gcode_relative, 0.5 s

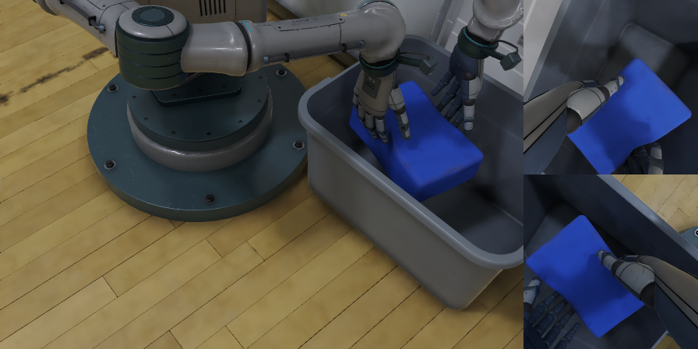R 267 354 278, -32 75 -59, 27 -52 -81, 23, tips 69 88 87, 31 122 108, 6 130 114, -20 123 109, -44 104 95. L 296 398 269, 10 -73 -67, 14 -66 74, 24, tips 69 -88 87, 31 -123 108, 5 -131 115, -20 -124 109, -44 -105 95. Camera 907 -61 994, -59 14 -79, 22 98 0

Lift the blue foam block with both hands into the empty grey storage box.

T1 G91 G1 X0.2 Y-0.7 Z-46.7 A0.0 B0.0 C0.0 S8.4
T1 M100 (index) -1.9 -1.7 -0.5
T2 G91 G1 X-0.5 Y0.1 Z-45.4 A0.0 B0.0 C0.0 S8.5
T2 M100 (index) 0.1 0.4 1.5
T2 M100 (ring) 0.0 1.1 0.6
